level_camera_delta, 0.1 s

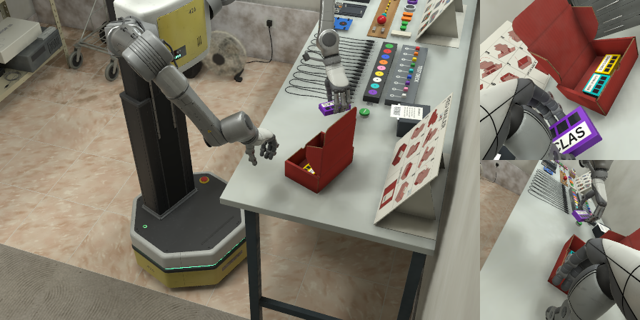R 5 1263 1415, 0 100 0, 66 0 75, 32, tips 15 27 134, 24 74 136, 6 75 135, -11 75 131. L 283 1289 1718, -1 100 0, -34 0 94, 47, tips 13 -18 134, 25 -81 135, 7 -81 135, -11 -81 132. Base. Camera 2240, -3 67 74, 100 4 0

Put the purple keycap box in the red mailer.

R500500500500500500501t500500500i500500500 L485499494500486500485t500488498i500507499m500503499r500503499 B500500500
